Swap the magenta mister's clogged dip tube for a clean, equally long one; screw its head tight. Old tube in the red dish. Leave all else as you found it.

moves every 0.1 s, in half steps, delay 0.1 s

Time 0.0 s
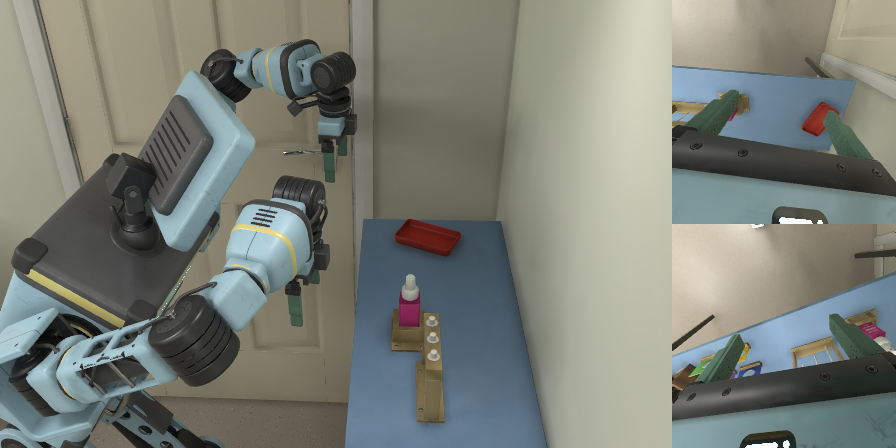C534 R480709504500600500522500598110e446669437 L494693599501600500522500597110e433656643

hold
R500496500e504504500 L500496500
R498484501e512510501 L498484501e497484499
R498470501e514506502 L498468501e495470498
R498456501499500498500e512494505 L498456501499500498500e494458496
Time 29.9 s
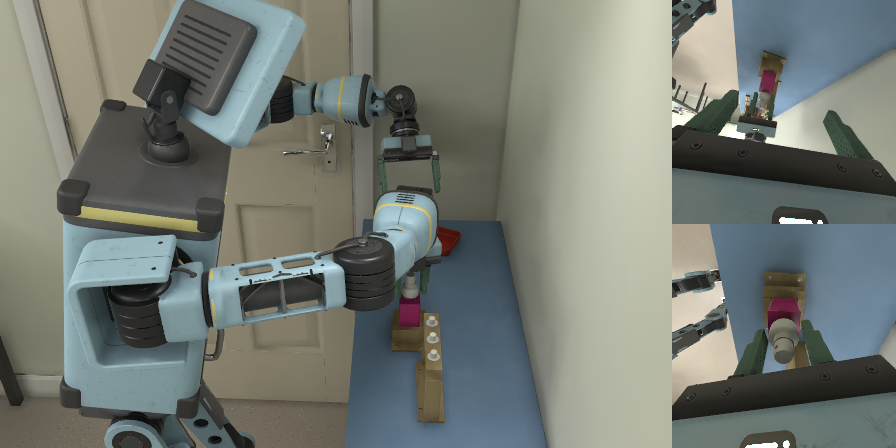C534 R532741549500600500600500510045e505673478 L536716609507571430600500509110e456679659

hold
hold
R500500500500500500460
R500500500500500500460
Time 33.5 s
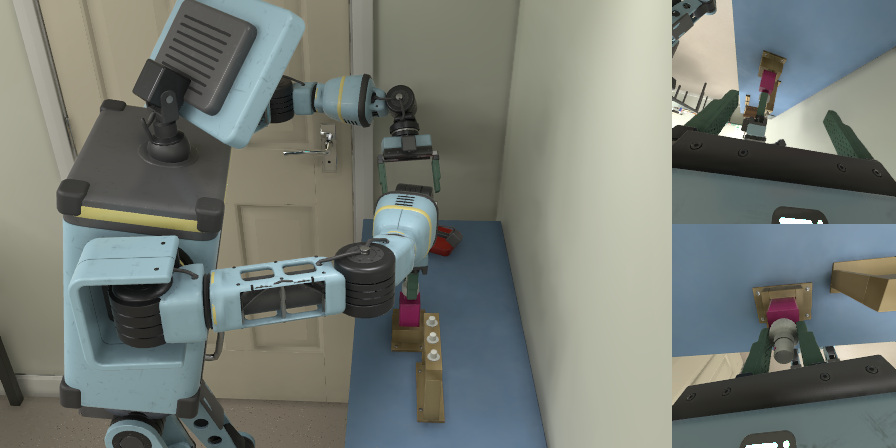C534 R532740549500600500527500404033e505676477 L536716609507571430600500509110e456679659

R502498499500388500500
R502498499500394500500e498498501
R500500500500416500500
R500500500500440500500
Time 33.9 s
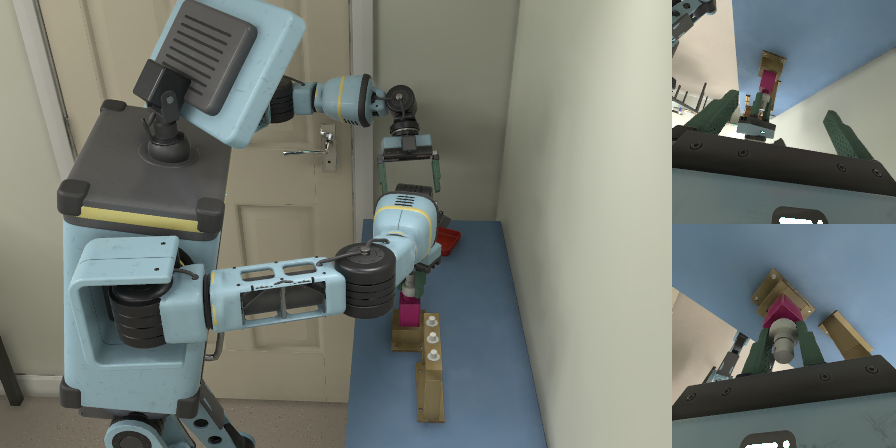C534 R532740549501600500585500448033e505676477 L536716609507571430600500509110e456679659

R500500500501470502500
R500492500
R500486500
R500484500
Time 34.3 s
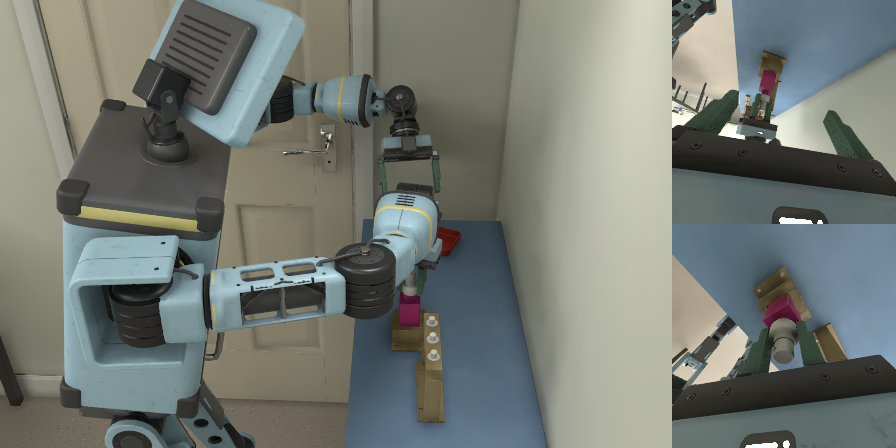C534 R532739549500600500592500460033e505676477 L536716609507571430600500509110e456679659

R500490500
hold
hold
R500480500500502500500
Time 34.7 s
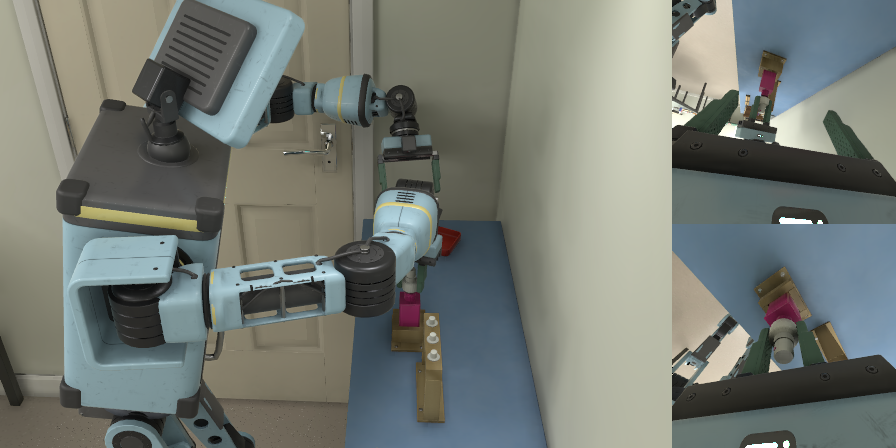C534 R532737549500600500591500460033e505675477 L536716609507571430600500509110e456679659

R499458498500506500500
R499436489499510498500e503458487
R496428475498512501500e503454474
R491436446498516501500e505460444
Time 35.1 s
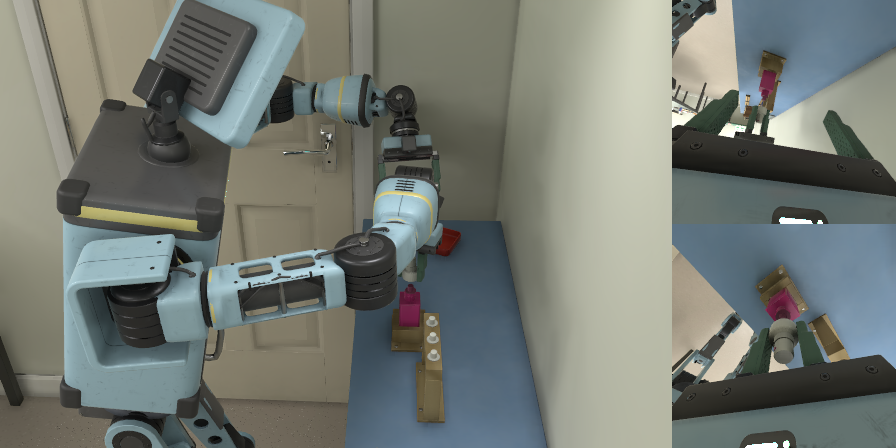C534 R531725546500600500589500454033e506668474 L536716609507571430600500509110e456679659

R485456420500518500500e506472414
R482476402501516502500e504484397
R481488395501514502500e498492394 L500500496500500500460
R482496393498514501500e491496393 L499502480500500500460
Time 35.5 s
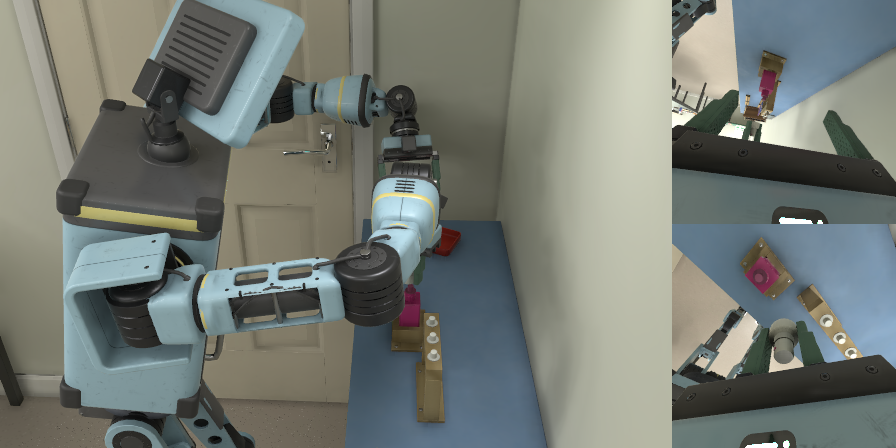C534 R528719527500600501582500443033e506664453 L536717609507571429600500509104e456679659

R481494395498514501500e482496397 L497502459500500500460
R480496394499514503500e475496396 L495506431500500500460
R481494391501514502500 L493508410500500500460
R481498391500514500500 L492514399501500502473
